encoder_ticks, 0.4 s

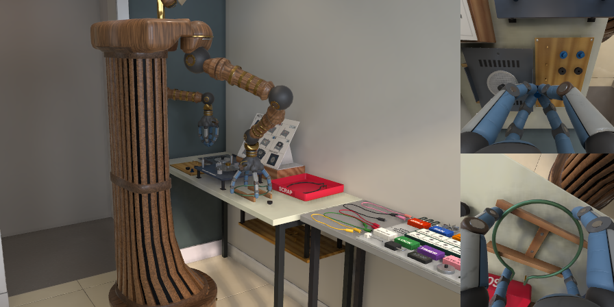R joints 68 74 -143 122 42 -60 10, 377 -297 34, 0 0 -100, 41 91 0, 183, tips 0 -101 180, 102 -1 180, 0 101 180, -101 -1 179. L joints 71 65 -110 115 59 -84 88, 542 320 164, 0 0 -100, -78 -63 0, 10, tips 0 15 179, 15 1 180, 0 -14 179, -15 0 179. Torso joints 552. Base. Camera -1232 -2185 789, 60 77 -22, 79 -61 0
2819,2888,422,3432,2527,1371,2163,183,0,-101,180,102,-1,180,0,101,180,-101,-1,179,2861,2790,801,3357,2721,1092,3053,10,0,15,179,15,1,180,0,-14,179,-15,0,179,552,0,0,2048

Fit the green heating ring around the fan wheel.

2820,2891,424,3437,2529,1371,2163,168,0,-87,183,76,1,184,-1,76,183,-76,0,183,2861,2790,801,3356,2721,1091,3053,0,-1,5,173,0,1,171,0,0,171,3,1,167,552,0,0,2048
